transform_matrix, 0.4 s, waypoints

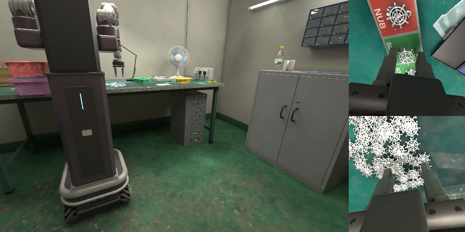R 458 -291 836, -1 0 -100, -24 -97 0, 50. L 508 32 796, -1 0 -100, 92 -39 -1, 35. Base. Camera -1108 -65 963, 84 -43 -32, -45 -89 2
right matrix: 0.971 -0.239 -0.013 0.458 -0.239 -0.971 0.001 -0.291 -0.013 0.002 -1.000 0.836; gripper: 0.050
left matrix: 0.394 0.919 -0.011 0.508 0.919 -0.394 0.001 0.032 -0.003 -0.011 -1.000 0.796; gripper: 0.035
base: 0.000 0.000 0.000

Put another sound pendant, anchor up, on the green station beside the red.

right matrix: 0.971 -0.239 -0.013 0.458 -0.239 -0.971 0.002 -0.291 -0.013 0.001 -1.000 0.836
left matrix: 0.394 0.919 -0.011 0.507 0.919 -0.394 0.000 0.032 -0.004 -0.010 -1.000 0.788; gripper: 0.029
